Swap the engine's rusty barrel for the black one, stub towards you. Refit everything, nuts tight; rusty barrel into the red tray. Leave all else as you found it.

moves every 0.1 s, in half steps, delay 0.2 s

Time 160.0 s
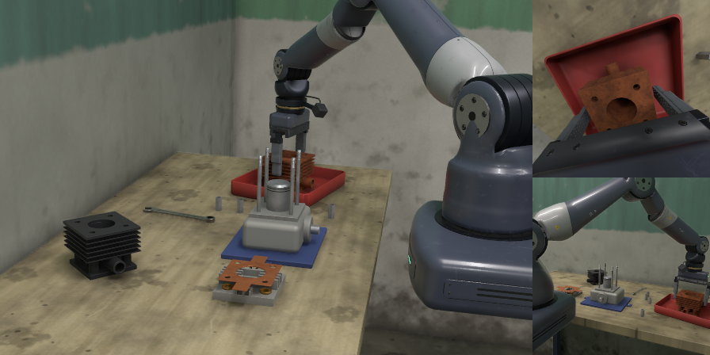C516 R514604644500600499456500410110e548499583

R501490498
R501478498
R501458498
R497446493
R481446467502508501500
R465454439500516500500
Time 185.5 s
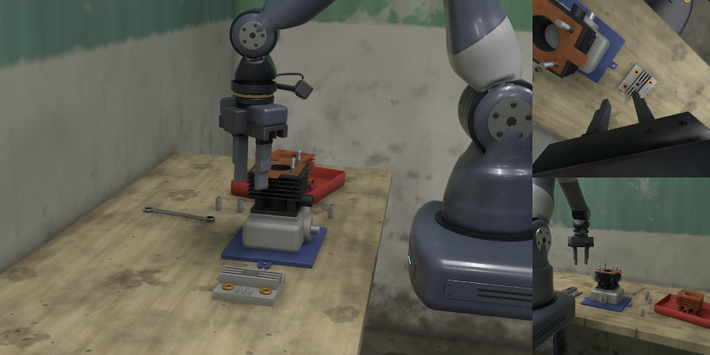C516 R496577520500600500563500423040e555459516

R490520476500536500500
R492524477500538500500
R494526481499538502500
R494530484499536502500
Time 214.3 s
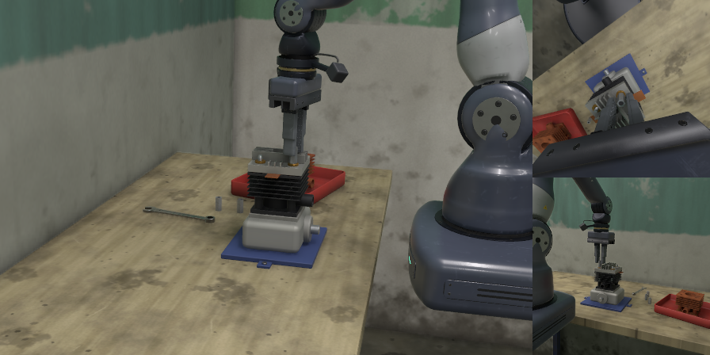C516 R513571548500600500465500406021e570455522

R500500500500394500500
R500500500500394500500
R502498501502394501500
R500498500502394501500
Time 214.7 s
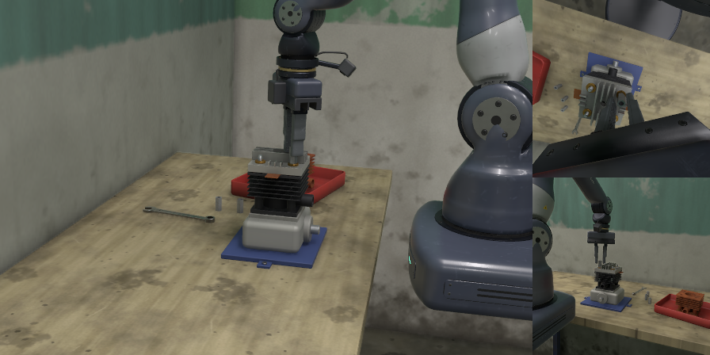C516 R513571548500600500544500410021e569455522

R503500499500394500500
R500500500501394498500
R500500500501392498500
R500500500500400500500
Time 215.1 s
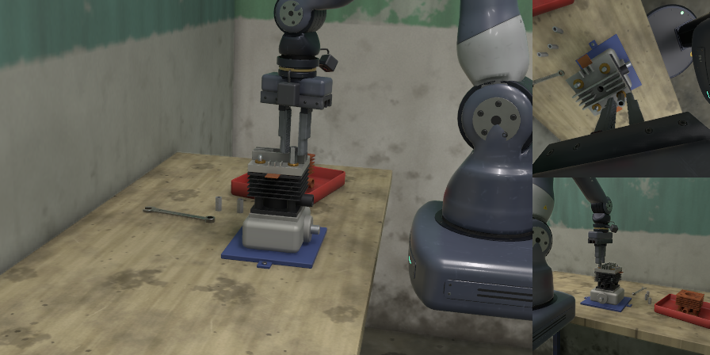C516 R513571548500600500595500469021e569455522

R502500501500438500500
R502498501502478501500
hold
R500500500500500500479
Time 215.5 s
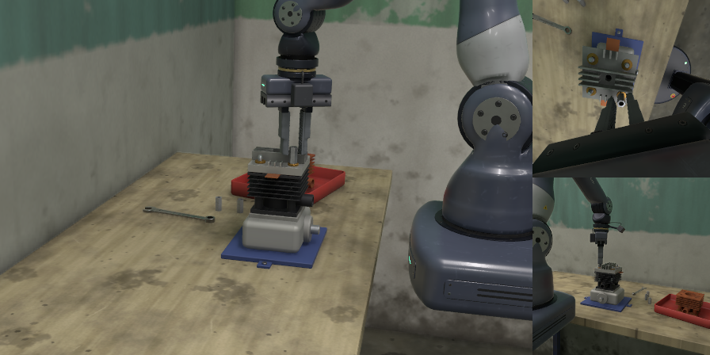C516 R513571548500600500596500527021e569455522

hold
hold
hold
R500498500499508502500
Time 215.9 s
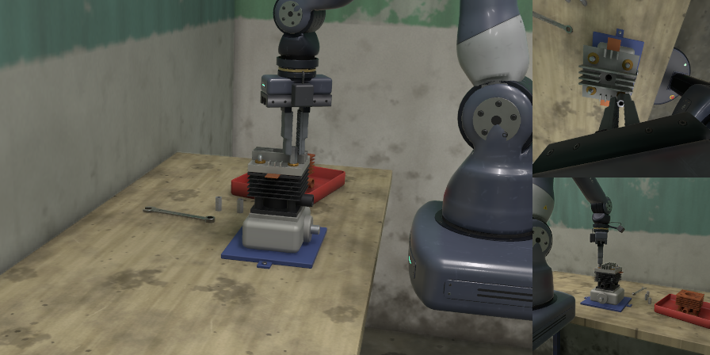C516 R513571548501600500596499527012e569455522

R500498500499546502500
R500498500499584502500
R500498500499600502500
R500498500499606502500
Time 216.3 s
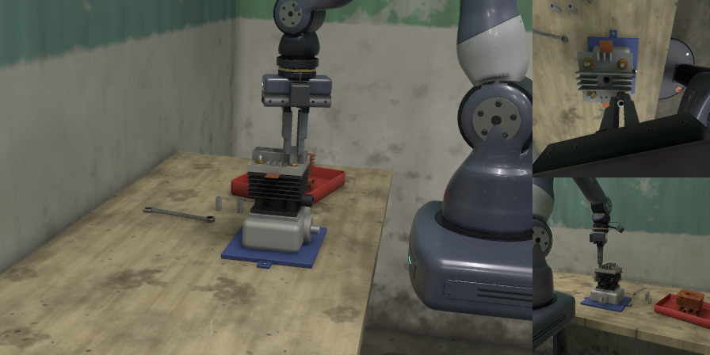C516 R513571548500600500600500504011e569455522

R500498500499606502500
R500498500499604502500
R500498500499606502500
R500498500499606502500
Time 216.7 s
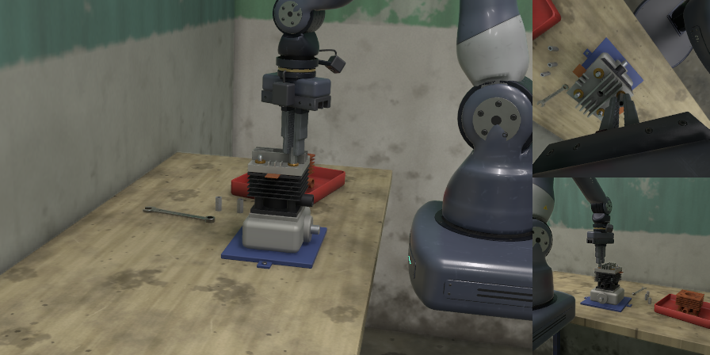C516 R513571548501600500573500432011e569455522

R500498500499606502500
R500498500499604502500
R500498500501604503500
R500498500501604503500
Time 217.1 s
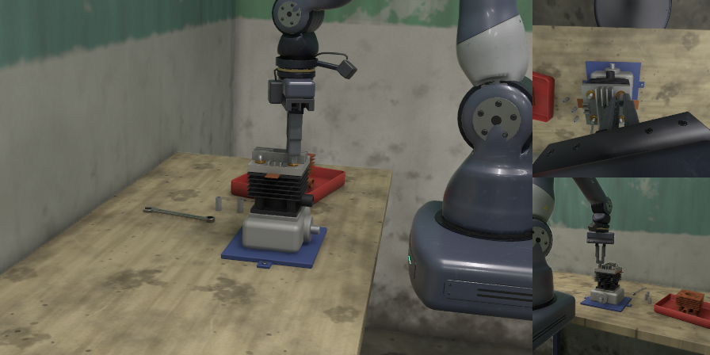C516 R513571548501600500501500400011e569455522

R500498500501606503500
R500498500501608503500
R500498500501606503500
R500498500499604502500
